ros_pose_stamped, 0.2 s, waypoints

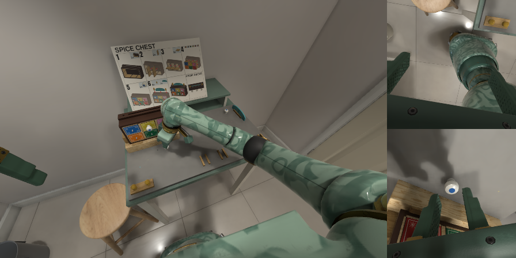R 510 -2 877, 17 22 -96, -78 63 1, 31. L 307 275 1125, 0 0 -100, 0 -100 0, 110. Base. Head -16 48. Camera 152 -21 1345, 64 -18 -74, -27 -96 0
right_pose: {position: {x: 0.5098, y: -0.0023, z: 0.8768}, orientation: {x: -0.424, y: 0.894, z: 0.066, w: 0.126}}
right_gripper: {position: 0.0308}
left_pose: {position: {x: 0.3071, y: 0.2747, z: 1.1253}, orientation: {x: 1.000, y: 0.002, z: 0.000, w: 0.001}}
left_gripper: {position: 0.1100}
base: {forward: 0.0000, left: 0.0000, turn_left: 0.000}
head: {pan: -0.274, tilt: 0.840}

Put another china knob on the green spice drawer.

right_pose: {position: {x: 0.5132, y: 0.0032, z: 0.8538}, orientation: {x: -0.424, y: 0.894, z: 0.066, w: 0.128}}
left_pose: {position: {x: 0.3070, y: 0.2747, z: 1.1253}, orientation: {x: 1.000, y: 0.002, z: 0.000, w: 0.001}}
base: {forward: 0.0000, left: 0.0001, turn_left: 0.000}
head: {pan: -0.271, tilt: 0.840}
